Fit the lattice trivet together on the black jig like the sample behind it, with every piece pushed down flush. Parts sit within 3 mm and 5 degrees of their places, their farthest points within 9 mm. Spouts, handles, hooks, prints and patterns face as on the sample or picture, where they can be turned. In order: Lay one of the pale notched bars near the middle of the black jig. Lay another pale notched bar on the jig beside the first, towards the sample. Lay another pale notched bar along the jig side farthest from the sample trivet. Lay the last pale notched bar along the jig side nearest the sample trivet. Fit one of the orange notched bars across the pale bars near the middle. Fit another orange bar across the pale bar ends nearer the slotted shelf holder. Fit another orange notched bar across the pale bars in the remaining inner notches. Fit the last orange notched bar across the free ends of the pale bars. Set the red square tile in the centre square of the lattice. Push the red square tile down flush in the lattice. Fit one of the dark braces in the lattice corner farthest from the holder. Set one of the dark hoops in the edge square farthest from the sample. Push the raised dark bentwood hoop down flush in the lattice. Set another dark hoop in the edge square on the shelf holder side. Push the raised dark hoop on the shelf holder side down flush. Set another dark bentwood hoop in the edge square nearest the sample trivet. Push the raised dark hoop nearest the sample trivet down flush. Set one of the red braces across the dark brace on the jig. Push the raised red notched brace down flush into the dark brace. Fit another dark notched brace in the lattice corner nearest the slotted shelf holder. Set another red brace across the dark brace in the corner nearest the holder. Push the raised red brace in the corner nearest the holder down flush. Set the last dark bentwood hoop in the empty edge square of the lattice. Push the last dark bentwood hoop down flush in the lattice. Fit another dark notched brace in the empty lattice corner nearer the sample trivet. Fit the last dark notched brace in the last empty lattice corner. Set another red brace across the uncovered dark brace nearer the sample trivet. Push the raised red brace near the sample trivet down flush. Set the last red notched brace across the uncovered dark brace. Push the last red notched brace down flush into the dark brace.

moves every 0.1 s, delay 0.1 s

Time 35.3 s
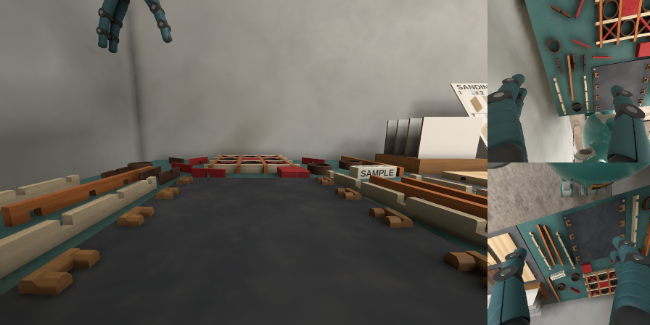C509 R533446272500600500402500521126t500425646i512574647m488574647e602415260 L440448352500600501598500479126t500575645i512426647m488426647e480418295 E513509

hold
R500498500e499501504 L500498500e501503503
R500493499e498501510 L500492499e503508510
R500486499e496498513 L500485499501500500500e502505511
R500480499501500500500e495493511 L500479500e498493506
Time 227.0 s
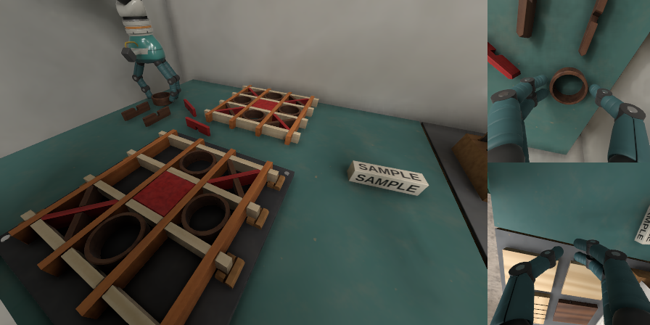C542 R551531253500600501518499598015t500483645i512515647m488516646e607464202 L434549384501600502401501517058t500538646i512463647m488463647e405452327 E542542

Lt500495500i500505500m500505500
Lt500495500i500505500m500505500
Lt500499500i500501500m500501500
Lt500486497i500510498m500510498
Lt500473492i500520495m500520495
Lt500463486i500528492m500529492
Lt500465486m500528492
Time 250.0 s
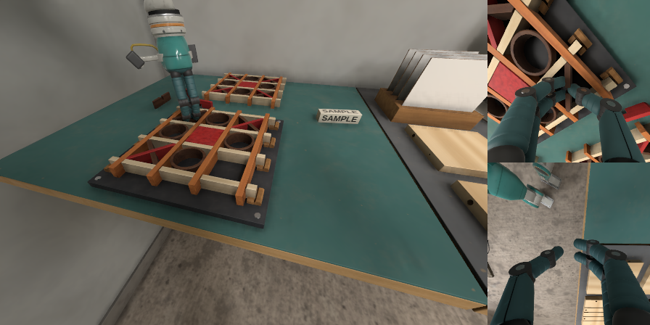C542 R551531253499600501518499598015t500483645i512515647m488516646e607464203 L466546347507599488454514588000t500507644i512490646m488491646e405449327 E542542

L500508500
L500509500
L500510500
L500511500
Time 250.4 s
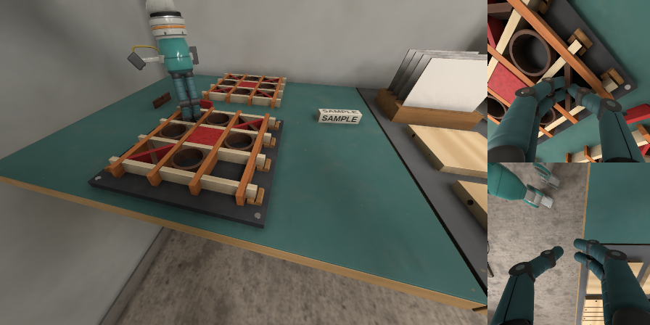C542 R551531253500600501518499598015t500483645i512515647m488516646e607464203 L466547347507599488454514588000t500507643i512490646m488491646e406449327 E542542

L500512499
hold
L500501501500500500500
hold
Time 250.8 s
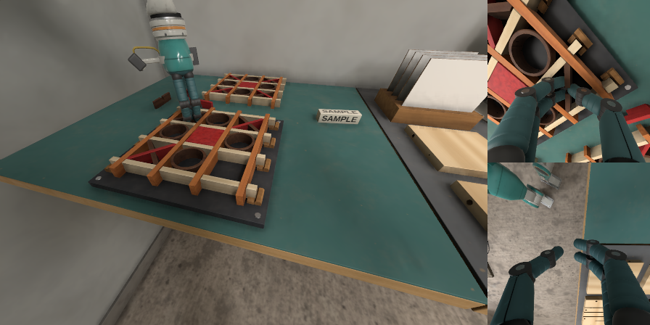C542 R551531253499600501518499598015t500483645i512515647m488516646e607465203 L466547347507599488454514588000t500507643i512490646m488491646e406449327 E542542

L501502501500500500500
hold
hold
hold
L501502500
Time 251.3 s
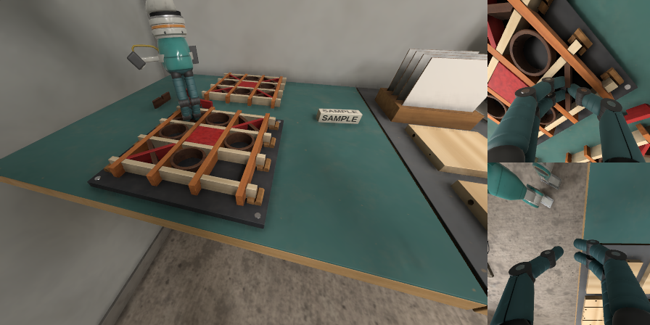C542 R551531253500600501518499598015t500483645i512515647m488516646e607464202 L466547347507599488454514588000t500507643i512490646m488491646e406449327 E542542

L501502499501500502500
L501502499504500503500
L501502499506500504500
R500501500 L501502499507500504500
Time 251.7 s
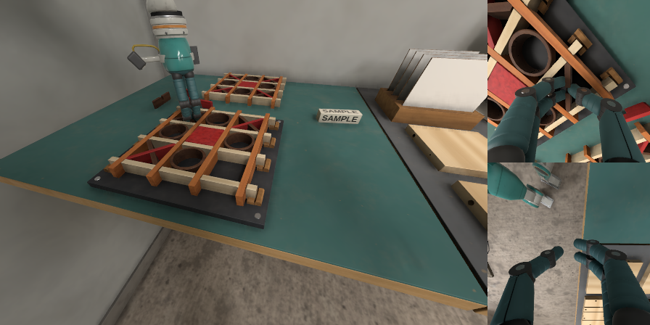C542 R551531253500600501518499598015t500483645i512515647m488516646e607464202 L466547346503600493454508588000t500507643i512490646m488491646e406449327 E542542

L501504500505500503500
L501506500
L500508500
L500510500
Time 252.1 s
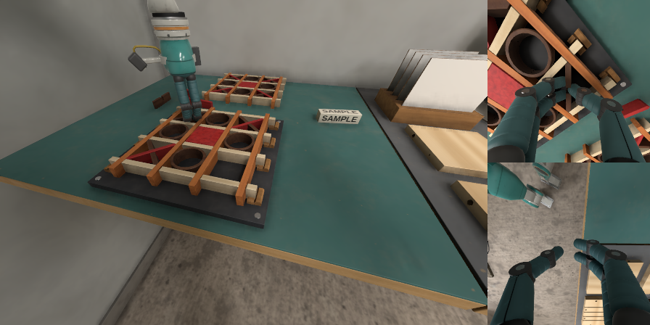C542 R551531253500600501518499598015t500483645i512515647m488516646e607465203 L466547347501600497453503588000t500508644i512490645m488492645e407449327 E542542

L500511500
hold
hold
L500507500t500480489i500516493m500517493
L500504500t500495498i500504499m500504499
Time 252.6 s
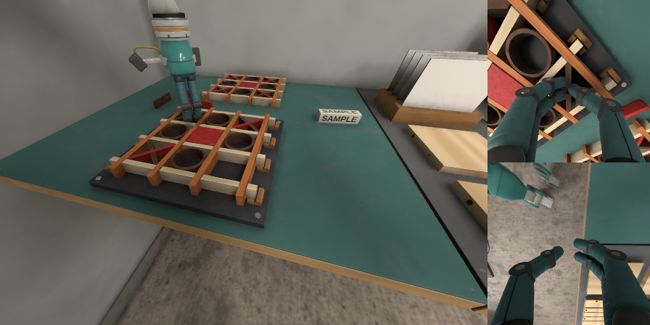C542 R551531253499600501518499598015t500483645i512515647m488516646e607465203 L466547347501600497453503588000t500508644i512490645m488492645e407449328 E542542

L500503500t500501500i500499500m500499500
L500502501t500502500i500498500m500498500
L500493501t500503500i500497500m500497500
L498483503501499500500t500503500i500496500m500496500
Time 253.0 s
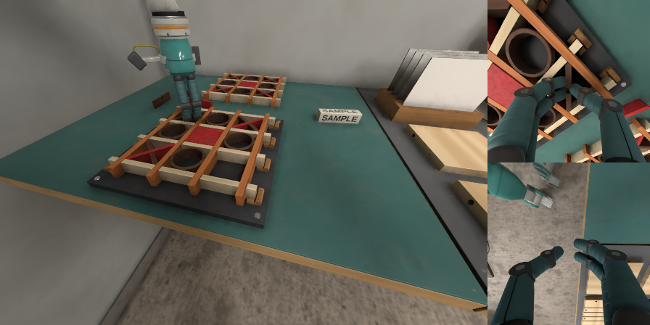C542 R551531253499600501518499598015t500483645i512515647m488516646e607464203 L466546346501600497453503588005t500511644i512488646m488489646e406449327 E542542

L488479514501490500500t500503500i500497500
L476482527501481500500m500497500
L469488536501476500500t500503501m500497501
L466495540500474500500t500503501i500498501
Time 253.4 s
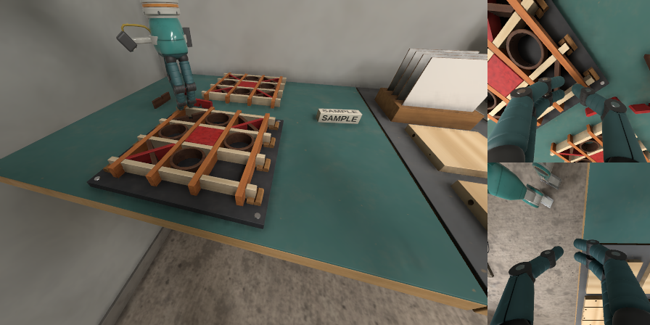C542 R551531253500600501518499598015t500483645i512515647m488516646e607464202 L459538355502600499437502578011t500514644i512485646m488486646e400446323 E542542

L465499541500473500500t500503501
L465501541501473500500t500503501m500499500
L466502540502474501500m500499500e503500502
L469503537501477501500
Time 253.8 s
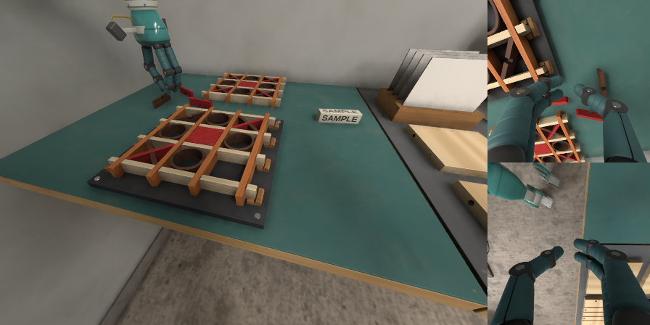C542 R551531253500600501518499598015t500483645i512515647m488516646e607464202 L443538372502600500411502546016t500517645i512484647m488484647e399446322 E542542

L478506527501482500500
L486511515501488500500
L493507507
hold
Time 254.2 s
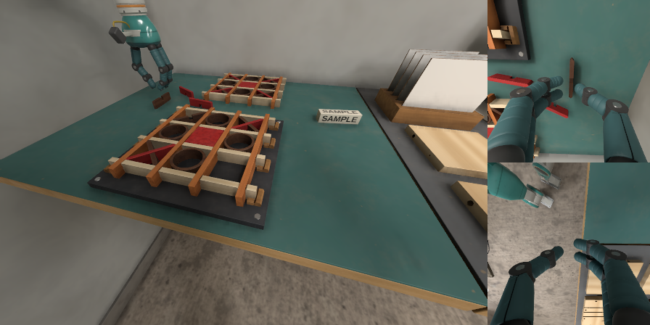C542 R551531253500600501518499598015t500483645i512515647m488516646e607465202 L435541382502600501403502524017t500518646i512484647m488484647e401449324 E542542

hold
hold
L501505500500499500500
L501510499500499499500
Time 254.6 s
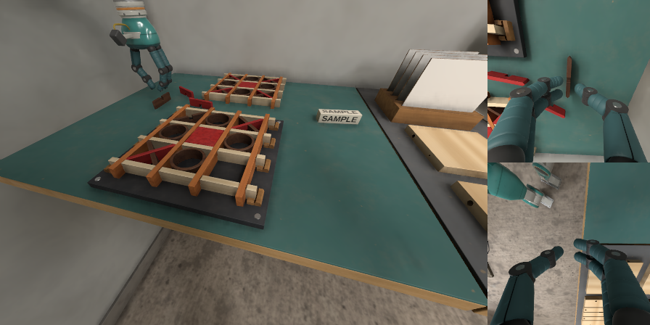C542 R551531253500600501518499598015t500483645i512515647m488516646e607465202 L434541383502600502403502524017t500518646i512484647m488483647e401449324 E542542

L500515499
L500516499500500499500
L500515499
L500511500500500499500
